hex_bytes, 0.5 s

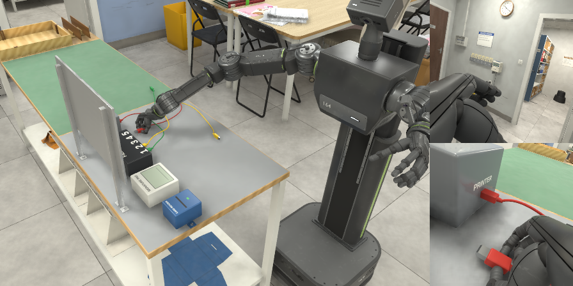R -309 913 1304, -33 90 -28, -65 0 76, 6, tips 15 25 90, 15 50 92, 5 38 54, -8 35 48, -18 34 44. L 364 514 613, -86 46 -22, -8 32 95, 81, tips 13 10 103, 18 -89 104, 3 -89 105, -11 -90 102, -24 -88 86. Base. Camera 912, 0 60 80, 100 -1 0

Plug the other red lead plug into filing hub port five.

8098047EF800800800FFF81988E7AF81E7777A48008007F68018117F07FD80D7EF800800800800800800000800800800800800800800800800800800800800800800800800800
